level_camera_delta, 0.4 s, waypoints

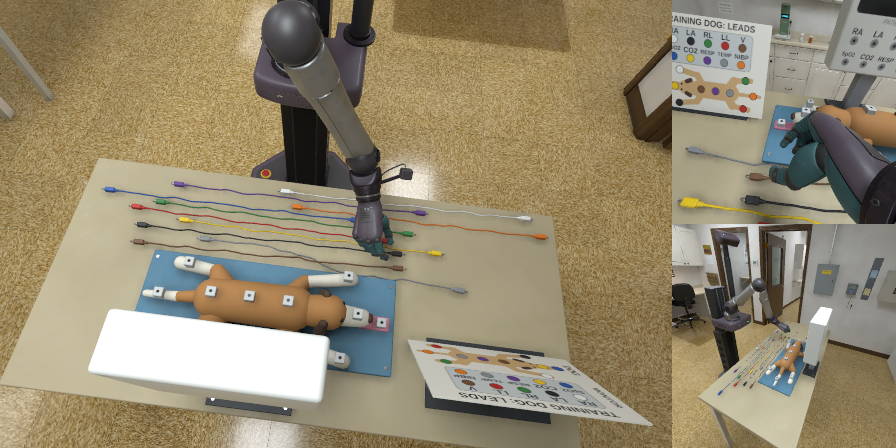R 180 962 402, 46 84 -27, -31 -13 -94, 20, tips 15 21 125, 15 68 126, 7 43 75, -10 40 66, -22 39 60. Base. Camera 1079, 5 90 44, 100 -5 0

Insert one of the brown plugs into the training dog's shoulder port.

R507550494512474485486t501511497i501490498m500500498r500500500l500500500 B500500500
